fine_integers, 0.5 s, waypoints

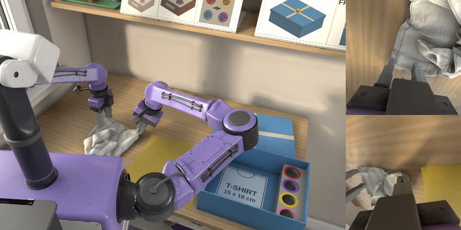R 506 -137 35, 11 35 -93, -28 -89 -37, 3. L 556 14 38, -1 -3 -100, -95 31 0, 44. Base. Camera -364 -311 841, 77 4 -64, 7 -100 1
50619,-13688,3514,-27342,4254,-796,273,55568,1391,3751,18361,-25167,354,4394,0,0,0

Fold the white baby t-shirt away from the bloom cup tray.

50659,-13708,3451,-27419,4248,-847,521,55567,1328,1934,18265,-25036,456,4394,-5,0,-13
